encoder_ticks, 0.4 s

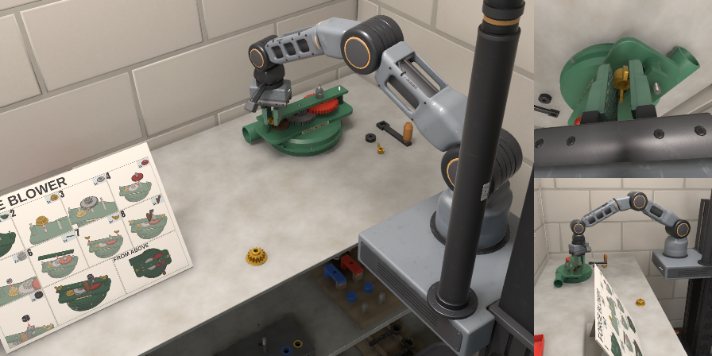R joints -12 53 64 -1 63 -119, 635 121 141, 0 -1 -100, 75 66 0, 16. Torso joints 583. Base. Camera -552 787 1015, 69 -37 -62, -52 -85 -7
1911,2648,2776,2042,2766,691,16,583,0,0,2048

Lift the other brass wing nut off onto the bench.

1893,2590,3026,2042,2579,874,0,583,0,0,2048
